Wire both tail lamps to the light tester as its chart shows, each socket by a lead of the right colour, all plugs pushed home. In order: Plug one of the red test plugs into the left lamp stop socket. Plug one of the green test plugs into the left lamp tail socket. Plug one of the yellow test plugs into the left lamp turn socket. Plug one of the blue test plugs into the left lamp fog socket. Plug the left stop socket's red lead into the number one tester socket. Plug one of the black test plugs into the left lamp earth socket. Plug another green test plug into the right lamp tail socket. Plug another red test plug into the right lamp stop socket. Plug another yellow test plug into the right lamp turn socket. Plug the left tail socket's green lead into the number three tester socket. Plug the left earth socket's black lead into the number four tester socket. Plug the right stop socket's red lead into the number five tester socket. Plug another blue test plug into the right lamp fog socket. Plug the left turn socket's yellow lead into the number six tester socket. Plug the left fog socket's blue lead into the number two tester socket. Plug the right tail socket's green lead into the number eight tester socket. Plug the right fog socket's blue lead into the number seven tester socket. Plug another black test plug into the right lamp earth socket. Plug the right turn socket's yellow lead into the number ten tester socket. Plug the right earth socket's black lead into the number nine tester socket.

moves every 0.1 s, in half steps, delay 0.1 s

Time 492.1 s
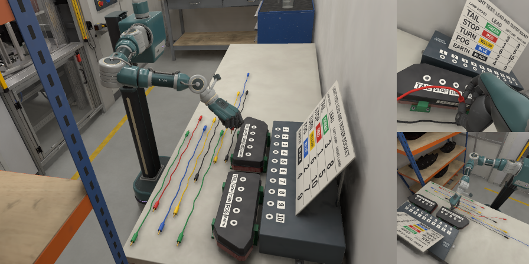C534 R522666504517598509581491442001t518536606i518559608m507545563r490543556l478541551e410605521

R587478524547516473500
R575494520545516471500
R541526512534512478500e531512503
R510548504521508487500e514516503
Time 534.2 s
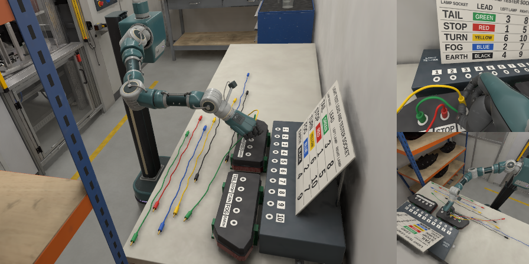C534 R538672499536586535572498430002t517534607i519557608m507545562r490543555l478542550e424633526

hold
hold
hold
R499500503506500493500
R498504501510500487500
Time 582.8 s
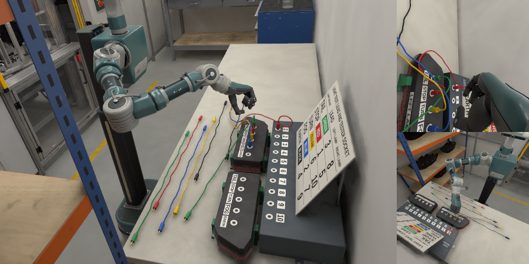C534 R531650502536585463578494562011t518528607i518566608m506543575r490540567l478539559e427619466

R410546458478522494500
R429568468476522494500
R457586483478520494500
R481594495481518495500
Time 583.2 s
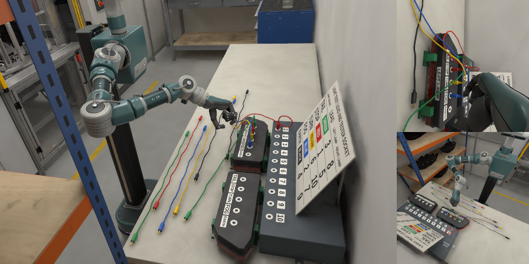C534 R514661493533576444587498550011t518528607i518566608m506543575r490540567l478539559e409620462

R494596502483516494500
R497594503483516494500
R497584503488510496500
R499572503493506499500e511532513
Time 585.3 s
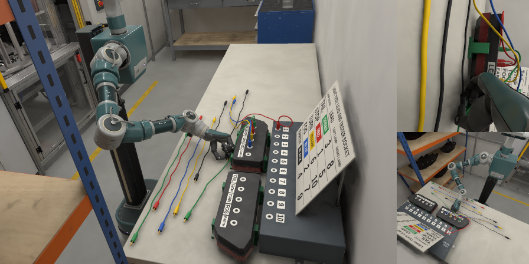C534 R513695491530566431592499539003t517533606i518560608m506543575r490540566l478539559e412638468

Rt502510495i502490495m500500497r500501498l501500498
Rt502517491i503484491r500500497
Rt503517491i503485491m500500497r500500497l501500497
Rt503518490i503484491m500500497r500500497
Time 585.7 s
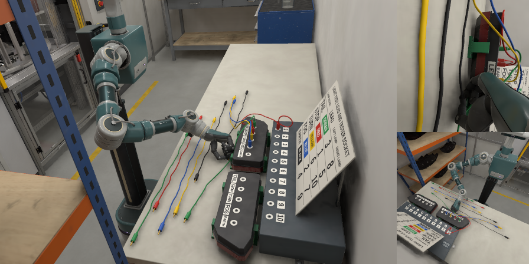C534 R513696491529566431592499538001t517534606i519558607m506543572r490540563l479539557e413638468

Rt503518490m500500497r500500497l501500498
Rm500500497r500500497l500500498
Rm500500497r500500497l500500498
hold
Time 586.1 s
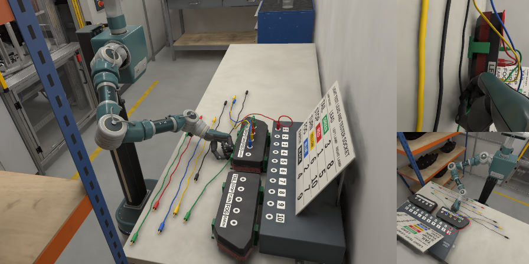C534 R513696491529566430593499538001t517534606i518558607m506543568r490540560l479540554e413638468

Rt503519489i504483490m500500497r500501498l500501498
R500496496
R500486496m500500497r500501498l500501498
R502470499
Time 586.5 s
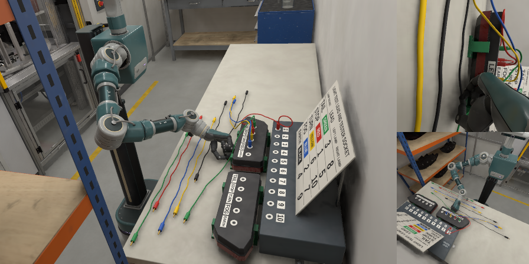C534 R513695491528566430593500538001t517534607i518557608m506543565r490540558l479540552e413638468

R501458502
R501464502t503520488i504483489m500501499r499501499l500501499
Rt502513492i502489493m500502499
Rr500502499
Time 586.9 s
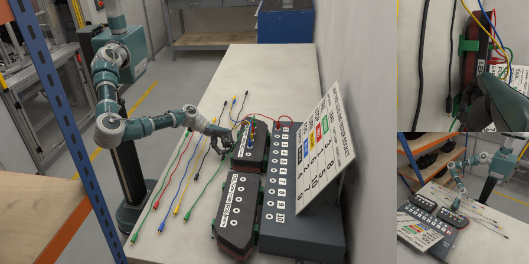C534 R513689490528566430593500537000t518540604i520551605m506544563r490541556l478541551e412636467

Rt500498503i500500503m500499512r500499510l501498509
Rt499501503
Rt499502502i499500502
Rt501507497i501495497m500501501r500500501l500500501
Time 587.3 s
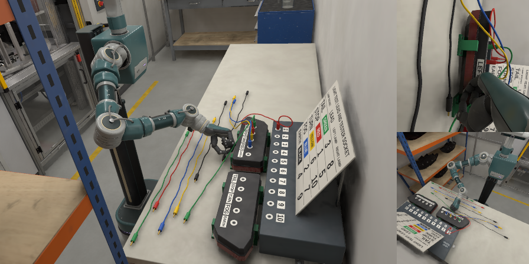C534 R513689490528566430593500537000t517540607i520552608m506543573r490540565l479539559e412635467

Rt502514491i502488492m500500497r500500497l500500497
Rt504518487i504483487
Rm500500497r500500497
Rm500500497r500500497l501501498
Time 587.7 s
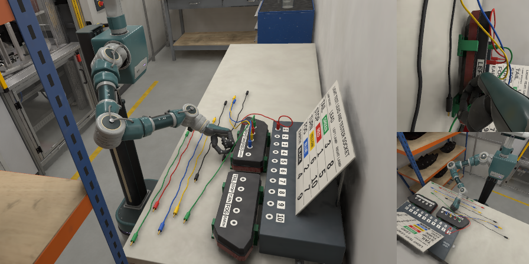C534 R513689490528566430593500537000t517542606i520551607m506543571r490540563l479539557e412635467

R496498501500502500500t504517488i504484488l501500498
R493498503500508500500t503511493i502491493m500499500r500500499l501500499
R491500504500516500500t502498498i500504498m500500502r500500502l500500502
R489500504500520500500t501488501i498513500l500499504
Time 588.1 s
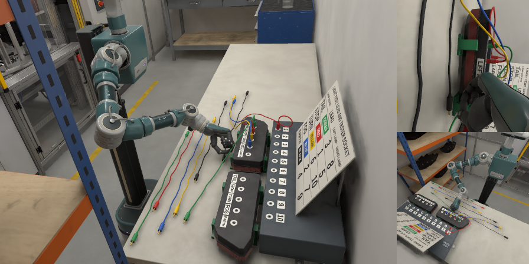C534 R512689490525566429594500533000t517542606i519551607m506543569r490540561l479540555e413636467

R489498504500520500500t501486502i498515501m500500502
R487498505498520501500i498511502m500500502r500500502l500500502
R489498504498518501500t499495500m500500502r500500502l500500501
R493498503500512500500t500499499m500501503r500500502l500500501
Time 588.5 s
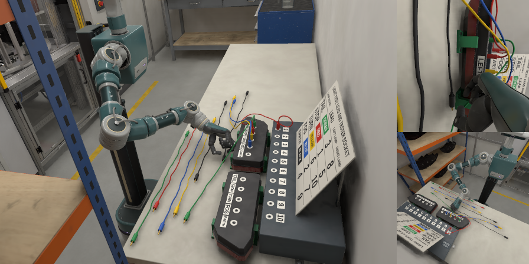C534 R509689491514566426598500519010t518529607i517566608m506543572r490540564l479539559e415639469

Rr500500502
Ri500499500
hold
R499502503
R499518498497500499500
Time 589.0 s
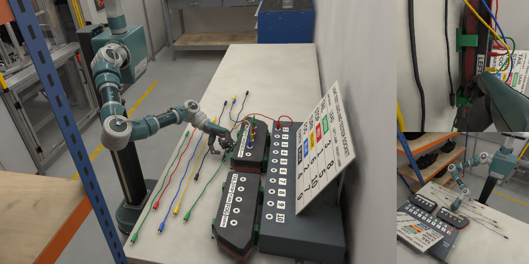C534 R509689491512566426599500516011t518528606i517566608m506544574r490540566l479539560e416640470

R500532494497502499500
R500534494
R500526496
R499516498i500501500
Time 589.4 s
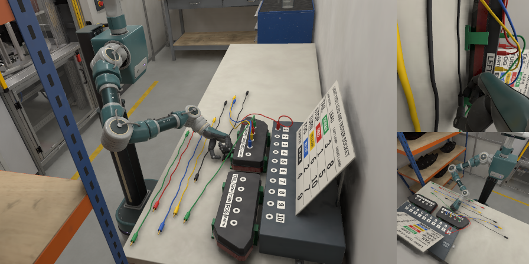C534 R509696489512566425599499515011t517528606i518564608m506544574r490540566l479539560e416643471

R500506500
Ri500502500
hold
Rt500502501i500498501
R500506500t500504501i500496501
hold
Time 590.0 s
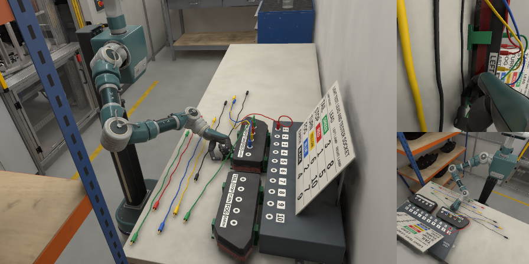C534 R509696489512565425599499515009t517529606i518564608m506544575r490540566l479539560e416643471

R499508498t501504500i501495500
R499508496i501495500
Rt501502500i501494500
Rt500502500i500497500
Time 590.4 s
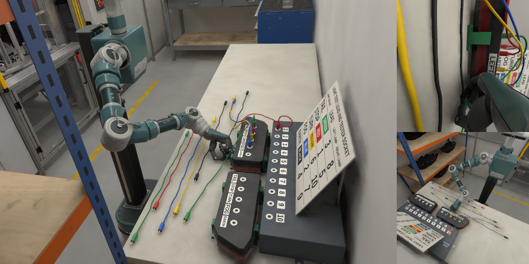C534 R509696489513565425599498516003t517533606i518560608m506544575r490540566l479539560e416643471

R495508498t501504497i501494497m500500498r500500499l500500499
R495506498t502512493i502488493m500500497r500500497l501500497
R495496498t503517490i504483490m500500497
R496480500m500500497r500500497
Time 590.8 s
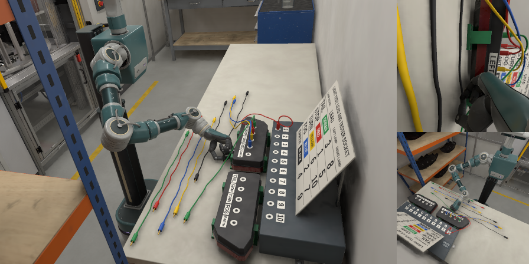C534 R509696489512566425599499515002t517534605i518558607m507544573r490540565l479539559e416643471

R497464503t503517490m500500497r500500497l501501497
R499460507t502515492i503486493m500500497
R499474507t501510495i502491496m500500497r500500497
R499488503t501509495i502492496m500500497r500500497l500500498
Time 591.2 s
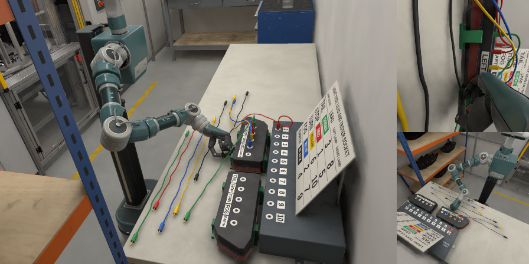C534 R509690489511566425599500515002t517534607i518557607m507544569r490540561l479540555e416641470

Rm500500497l500500498
Rm500500497r500501497l500500498
hold
Rm500501497l500501499
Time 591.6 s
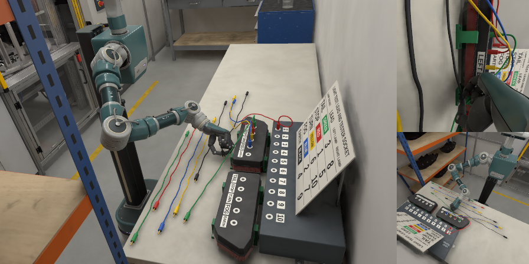C534 R509689489511566425599500515001t517534607i520557608m507544565r490540558l479540552e416640470

R495490504502502499500
R478460504511508496500r499502499l500501499e485474484
R467426504524514490500
R478404500537520485500i501491495l500501499
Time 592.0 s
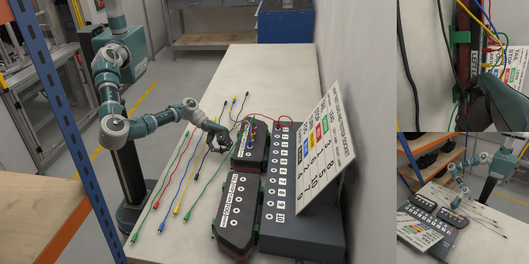C534 R506684489510569429599497511002t517534607i520557608m507545563r490542556l478541551e415638468

R498398494545526482500t502511494i501489494r500501500
R515402490549530483500t502513493i501488493
R525410486551530482500t502509496i501492496r500501499
R535420480550528480500
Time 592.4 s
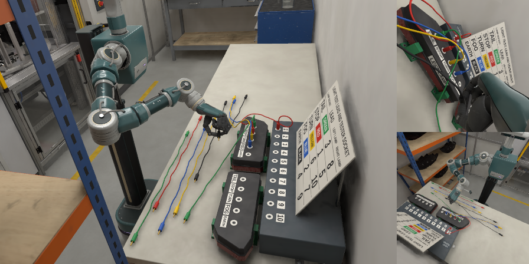C534 R506664488509588454598484489002t517534607i519557608m507545563r490543556l478542551e410630464

R545432473550528480500
R561446469548530481500e522492502
R572460465548530481500
R574474464548528479500
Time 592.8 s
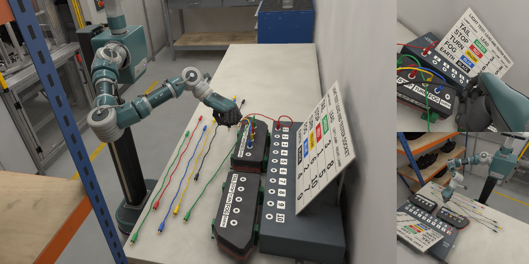C534 R520650482517598490589480458002t518534607i520557608m507545562r490543555l478542550e415627464

R567492467549528478500t502511494i501490494
R550520474550528480500t502512493i501489493
R531548481548530481500t502514492i501487492
R511576489546530480500t502516491i501486491
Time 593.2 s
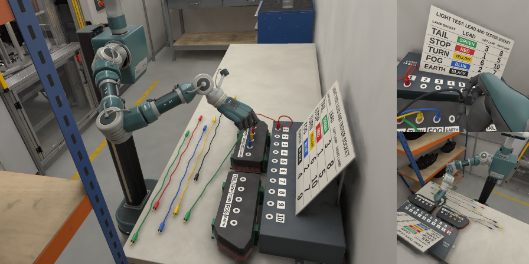C534 R531652477530594517577487438002t518534607i520557608m507545562r490543555l478542550e418630466

R500588494542526481500t502514492i501487492
R495580498530516488500t502512493i501489493
R496560501515508494500t502508496i500492496
R499532503t502509496i499491495
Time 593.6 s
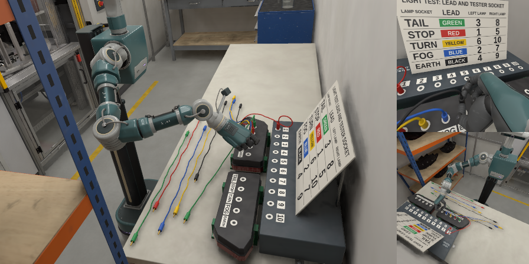C534 R532668476543583535565498424001t517535606i522557608m507545562r490543555l478542550e412639468

Rt502508496i498492495
hold
hold
hold
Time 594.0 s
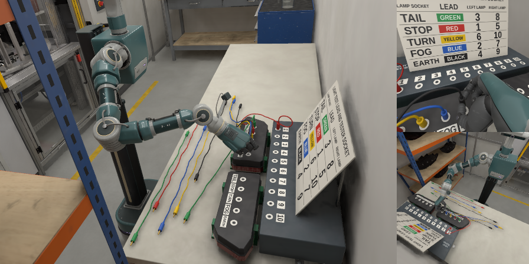C534 R532671476544582536565498424002t518534607i519557608m507545562r490543555l478542550e412641469

hold
hold
hold
R500502504493502499500
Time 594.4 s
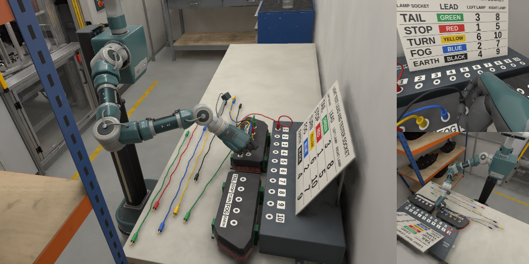C534 R532671476544583536565498424002t518534607i519557608m507545562r490543555l478542550e412641469

R500508504488502498500e500500500
R498512505490500497500
R496510500
R496512500
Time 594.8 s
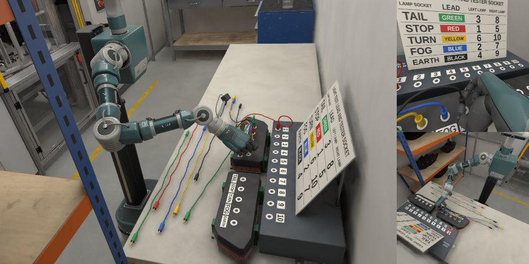C534 R532673476545584530564493424002t518534607i519557608m507545562r490543555l478542550e411641469

R497510499
R496506501
R494502500
R493504499t501510495
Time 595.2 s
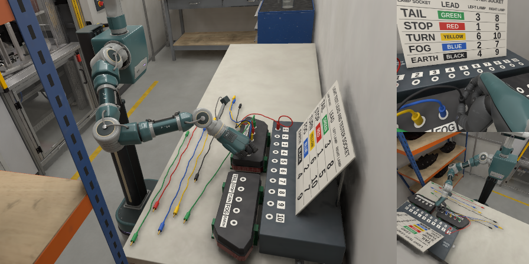C534 R532675476545584530564493424002t518534607i519557607m507545562r490543555l478542550e411641469

R493506499t501512494i502490495
R496508500t501514492i502488493
R496510501t501516491i502487492
R499512503t501517490i501485490
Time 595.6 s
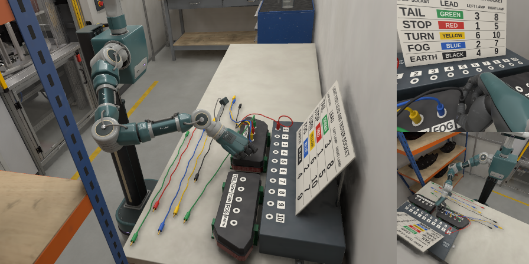C534 R531676475545584531564493424001t518534606i522556608m507545562r490543555l478542550e410641469

R501514502t502518490i499484489
R498514501
R498516501
R499516503
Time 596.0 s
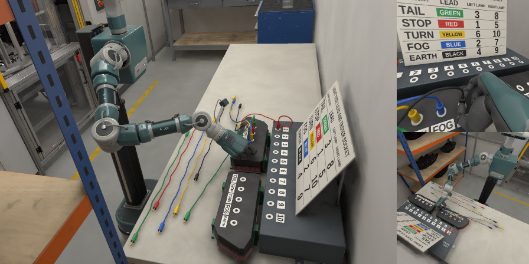C534 R531677475546583531564492424002t519534606i519557608m507545562r490543555l478542550e410642469

R499518503
R499520503
R499520503
R497516503
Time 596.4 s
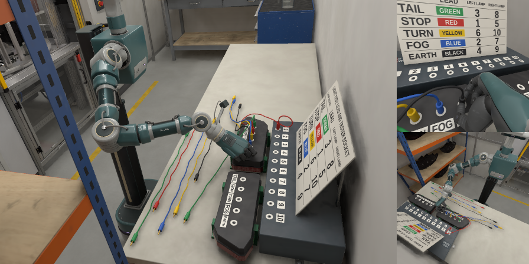C534 R531678475546583530564492424002t519534606i519557608m507545562r490543555l478542550e410642469

hold
hold
R499506503t500514492i502487492
R500498504500500500500t500505498i501495498
R500496504t500499500i499500500
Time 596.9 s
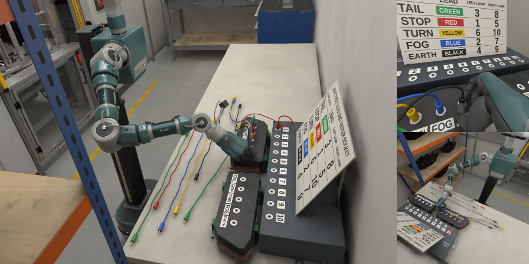C534 R531678475546584530564493424002t520534606i520557608m507545562r490543555l478542550e410642469

Rt500498500i499501500
Rt500498500i499503500
R497494503t500497501i499503500
R484480493t500494501i499507500m500499502r500499501l500499501
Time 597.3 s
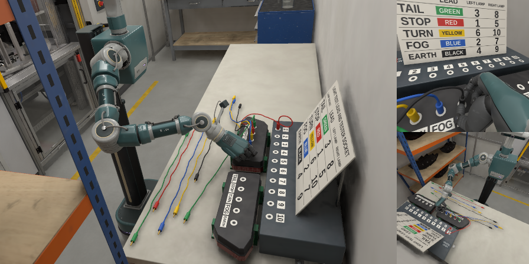C534 R531678475546583531564492424005t519532606i519558608m507545562r490543555l478542550e409642469

R472462483498500501500t499496500i499506500m500499506r500497503l501497503
R467434481490496506500t499499499m500498507r500499505l500499504
R467410483481492512500m500499507r500499504l500499503
R457406474472488517500t499501500m500500506r500499507l500500506
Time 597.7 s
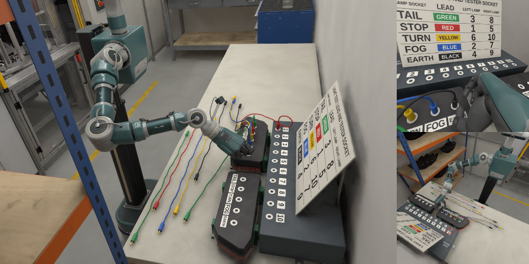C534 R527671472544585528565491425012t518527607i518565608m507544568r490541558l478540553e406637466

R441422461467486524500r500499505
R423460447463486526500r500500504
R410496437465486525500r500500502
R404520433468488521500
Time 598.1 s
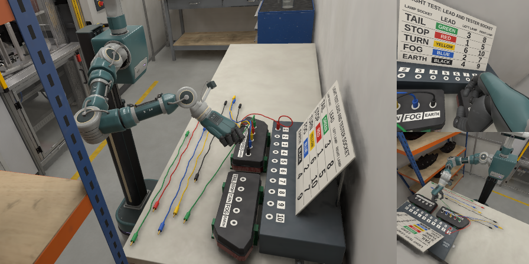C534 R512656461526596508574485435011t518528607i518565608m507543573r490540565l478540559e395621461

R406526432470488521500
R406530432470488521500m500500501
R406530432470488521500
R404530433470488521500
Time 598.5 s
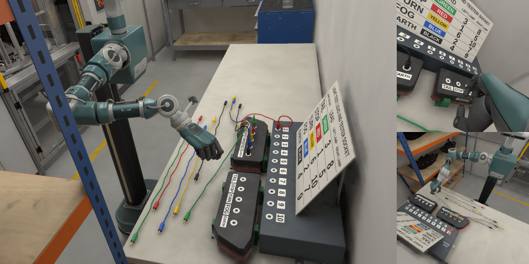C534 R494661447513599490581483444011t518528607i518565608m507543574r490540566l478540559e384610461

R404530433470490521500
R404530433470490521500
R407530434470488521500e467452515
R406530432470488521500e474460515
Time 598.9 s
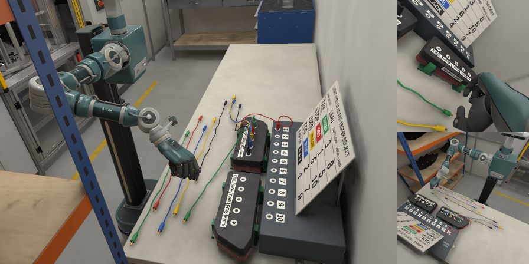C534 R471669429499594465589485456011t518528607i518565608m507543574r490540566l478540559e372592465

R406530432470488521500
R404532431470490521500
R404532433470490521500
R407534434470488521500
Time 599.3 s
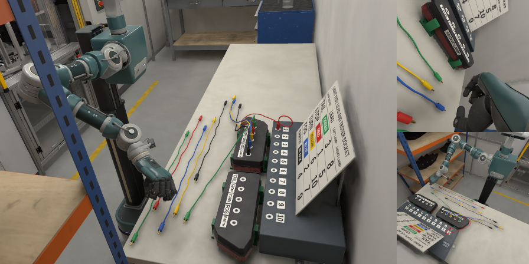C534 R453675415490584447593490466011t518528607i518565608m507543574r490540566l478540559e369587467

R414540442470488521500
R441552459474492517500
R471562481481494512500
R491542495490496506500
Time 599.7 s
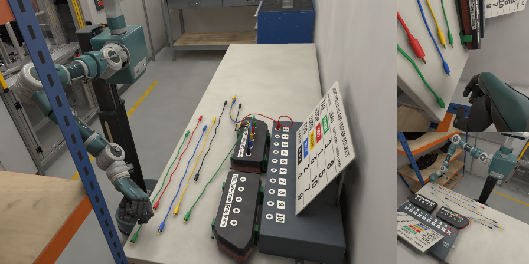C534 R435683402484570430597497475011t517528607i518565608m507543574r490540566l478540559e367589467

R498514501
hold
hold
R497518499500502500500
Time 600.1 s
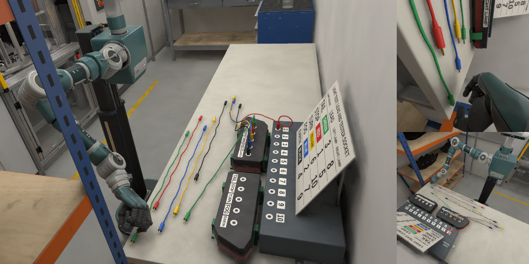C534 R434689401483566427597499477011t517528607i518565608m507543574r490540566l478540559e369593466

R495536493t500503499i500497499m500500499r500500499
R497540493500502500500t500502500i500498500m499500500r500501500
R499528496t500503499i500498499m500500499
R498516501t500500501i500500501m500500501r500500501
